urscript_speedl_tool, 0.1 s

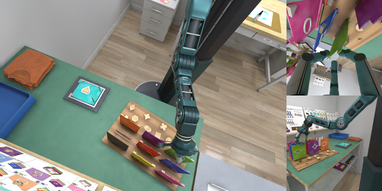R 302 692 54, 40 88 -24, 52 0 86, 28, tips 0 -22 153, 19 11 153, -19 11 152. Base. Camera 863, 14 89 44, 99 -15 0

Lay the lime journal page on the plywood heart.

speedl(in_tool([0.032, -0.006, 0.049, 0.00, 0.00, 0.00]), a=5)
rq_move(224)
set_thumb([0.000, 0.014, 0.000])
set_index([-0.010, -0.005, 0.000])
set_middle([0.015, -0.005, -0.003])
set_base([0.000, 0.000, 0.00])
